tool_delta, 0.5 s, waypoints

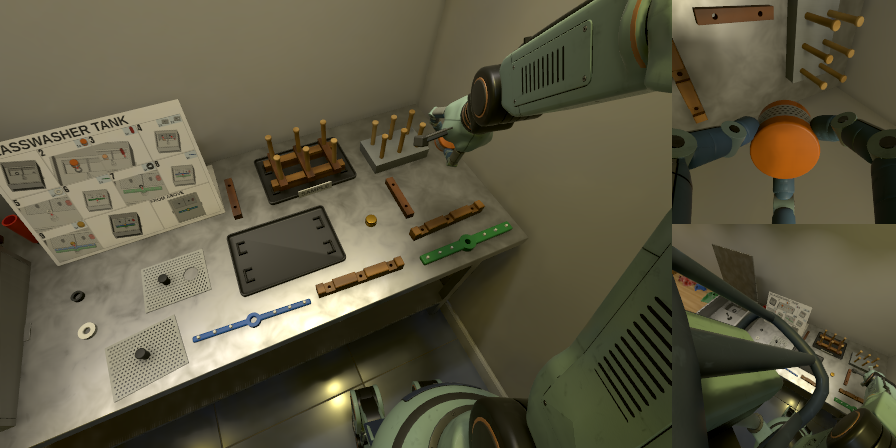R 238 462 500, 7 82 57, 17 -57 80, 44, tips 0 -29 145, 26 15 145, -27 15 146. Base. Head -8 58. Camera 736, 0 85 53, 100 0 0

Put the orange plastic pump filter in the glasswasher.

R500500500500500500485t500528487i466480479m534480478 B500514508
